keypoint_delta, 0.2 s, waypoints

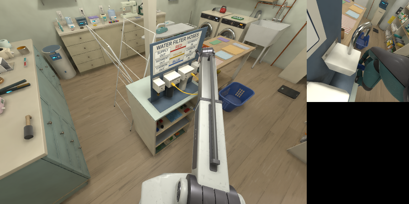R 385 585 857, -29 95 15, 87 19 46, 0, tips 10 37 103, 18 66 105, 7 33 70, -8 29 64, -18 31 57. Base. Head 0 49. Camera 1682, 0 75 66, 100 0 0

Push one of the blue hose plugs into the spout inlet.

R509503492493498495499500502t503494501i500500499m500501507r500501505l500500505 B500499500 E500499
